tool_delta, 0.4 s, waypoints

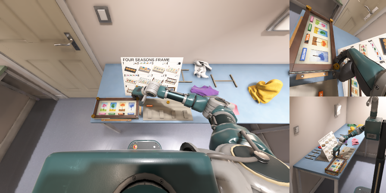R -54 660 333, -1 100 1, -87 -1 49, 29, tips 15 25 124, 24 68 125, 6 69 125, -10 42 64, -21 39 58. Base. Head 0 62. Camera 1494, 0 88 47, 100 0 0

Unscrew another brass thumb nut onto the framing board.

R500503499499499595499t500501500i500500500m500499500r500500500l500500502 B500500500
